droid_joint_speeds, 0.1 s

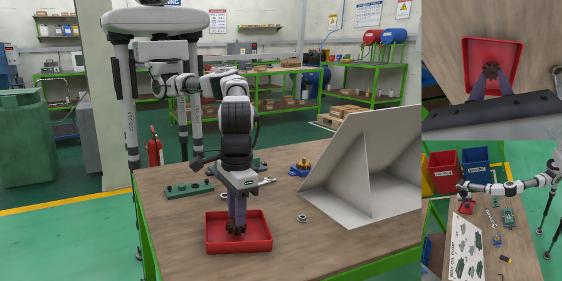R joints -25 96 100 51 79 86 -116, 923 -2 50, 1 0 -100, -100 -1 -1, 28. Torso joints 628. Base. Camera 1435 -237 414, -90 31 -31, 34 94 -3

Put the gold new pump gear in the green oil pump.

[0.00, 0.10, -0.04, -0.01, -0.05, 0.09, 0.01, 0.75, 0.000, 0.000, 0.000, 0.00]
